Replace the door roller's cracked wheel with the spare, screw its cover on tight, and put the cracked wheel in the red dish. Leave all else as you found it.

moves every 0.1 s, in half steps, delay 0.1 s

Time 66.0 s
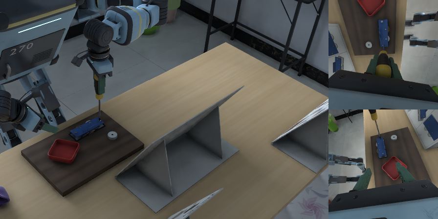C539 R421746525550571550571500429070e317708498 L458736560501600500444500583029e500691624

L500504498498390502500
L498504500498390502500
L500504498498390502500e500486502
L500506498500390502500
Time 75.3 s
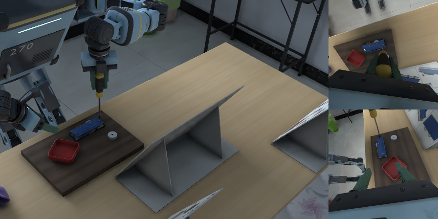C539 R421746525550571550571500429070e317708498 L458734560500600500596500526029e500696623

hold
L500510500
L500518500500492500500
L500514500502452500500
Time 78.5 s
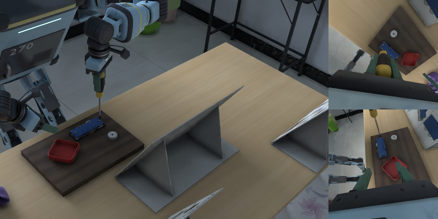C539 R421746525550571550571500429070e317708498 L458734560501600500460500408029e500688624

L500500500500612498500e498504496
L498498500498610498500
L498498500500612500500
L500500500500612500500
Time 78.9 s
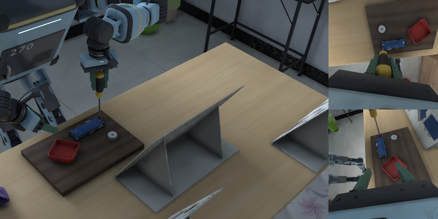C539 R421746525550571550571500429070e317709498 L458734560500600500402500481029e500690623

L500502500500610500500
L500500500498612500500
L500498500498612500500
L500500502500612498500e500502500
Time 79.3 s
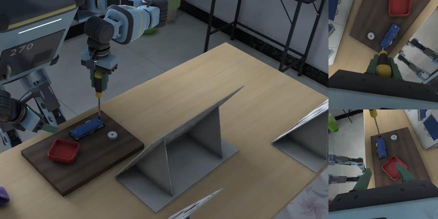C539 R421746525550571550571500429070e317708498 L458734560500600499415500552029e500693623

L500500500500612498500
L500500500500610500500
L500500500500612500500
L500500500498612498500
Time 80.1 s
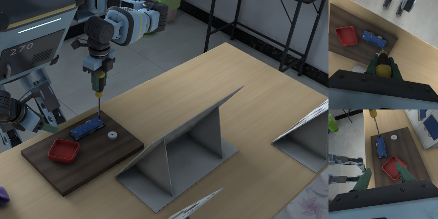C539 R421746525550571550571500429070e317708498 L458734561499600500564501577029e500696623

L500500500500604498500
L500500500500564500500
L500500500
hold
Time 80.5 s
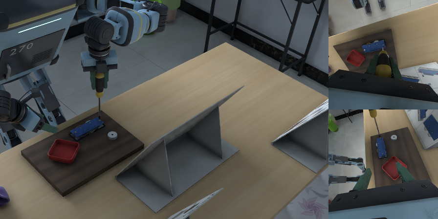C539 R421746525550571550571500429070e317708498 L458734561500600500596500527029e500697622

L500498500500500500500
hold
L500500500
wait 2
L500510500e500498500
L500518500500492500500e504490506
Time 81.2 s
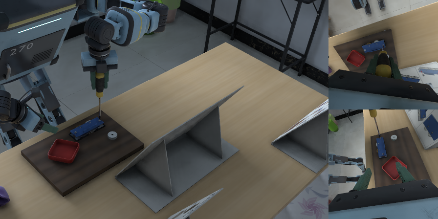C539 R421746525550571550571500429070e317708498 L458734561500600500596500526029e500697622

L500514500500452500500e503478508
L500506500500410500500
L500506500500390500500
L500506498500386500500
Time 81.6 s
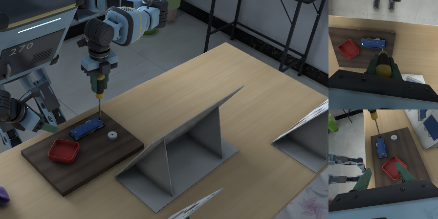C539 R421746525550571550571500429070e317708498 L458736561500600500574500567029e500694623

L500506498500386500500
L500506498500386502500e500488502
L500506498500386502500
L500506498500384500500
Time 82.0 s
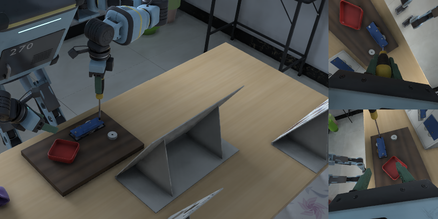C539 R421746525550571550571500429070e317708498 L458736560500600500486500599029e500691624

L498506498500386500500
L500506498500386500500
L500506500500386500500
L500506500500386500500e500490502
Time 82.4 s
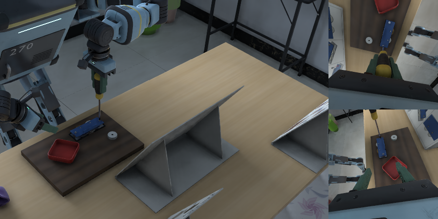C539 R421746525550571550571500429070e317708498 L458736560500600500421500562029e500690624

L500506500500384502500
L500506498500384502500
L500506498500386500500e498488502
L500506498500386500500
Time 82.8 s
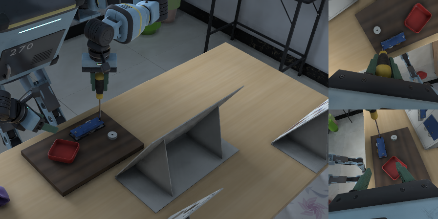C539 R421746525550571550571500429070e317708498 L458736560500600500405500469029e500687624

L500506500500386500500
L500506500500384500500e498486502
L500506500500386500500
L500506500500386500500
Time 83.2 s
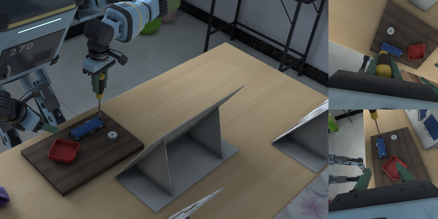C539 R421746525550571550571500429070e317708498 L458736560500600500453500412029e500684625

L500506500500386500500
L500504500500396500500e496482502
L500496500
L500486500500502500500
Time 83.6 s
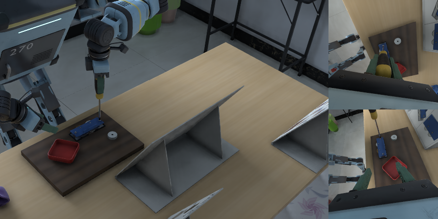C539 R421746525550571550571500429070e317708498 L458736560500600500528500404029e499681625

L500486498500554500500
L500494498498592500500
L500500500498608500500
L500500500500612498500
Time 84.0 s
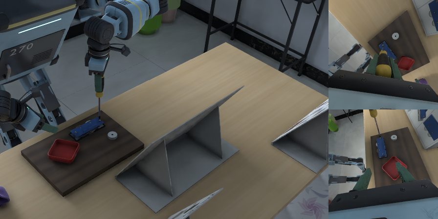C539 R421746525550571550571500429070e317708498 L458734560500600500480500402029e499682625

L498500500500612498500
L498500500500610498500e502508500
L500500500498610500500
L500498500500612500500
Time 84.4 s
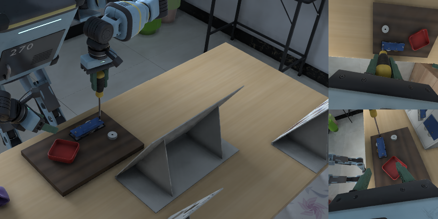C539 R421746525550571550571500429070e317709498 L458734560501600500413501450029e500685624

L500500500500612500500
L498500500500610500500
L500500500498610500500e500510498
L500500500498612498500
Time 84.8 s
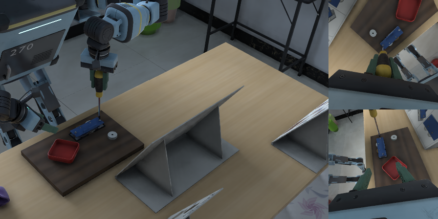C539 R421746525550571550571500429070e317709498 L458734560500600500406500533029e500688624

L500500500500612498500
L498500500500612500500
L500500500500610500500
L500500502500612498500e500508498
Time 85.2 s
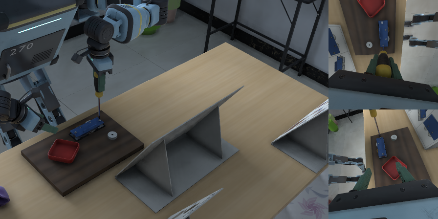C539 R421746525550571550571500429070e317708498 L458734560500600500473500596029e500692623

L500498502500612500500
L500498500500612500500
L502500500500612500500e500502500
L500502500500610498500
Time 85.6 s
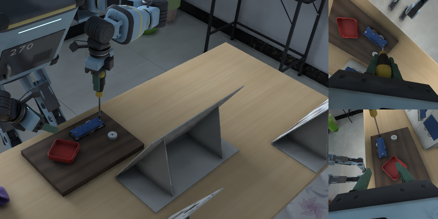C539 R421746525550571550571500429070e317708498 L458734560499600500556500583029e500693623

L500500500498612498500
L500500500500606500500
L502498500500564500500
L500500500500522500500
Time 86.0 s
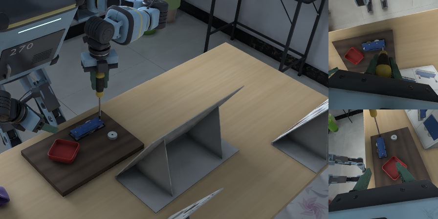C539 R421746525550571550571500429070e317708498 L458734560500600500595500530029e500694623

hold
hold
hold
L500510502
L500518502500492500500
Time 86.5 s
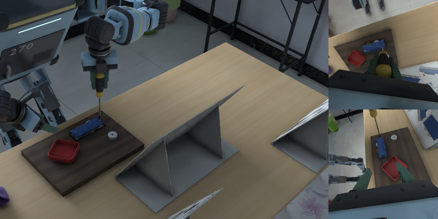C539 R421746525550571550571500429070e317708498 L458734560500600500597500526029e500695623

L500514500500452500500
L500506500500408500500
L500506498500388500500
L500506498500386502500e502490504
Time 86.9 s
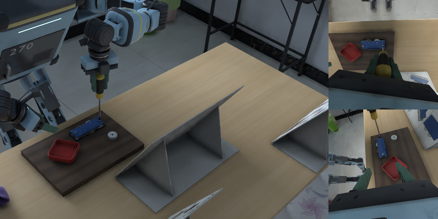C539 R421746525550571550571500429070e317708498 L458736561500600500581500558029e500696623

L500506498500386502500
L500506498500386500500
L500506498500384500500
L500506498500384500500
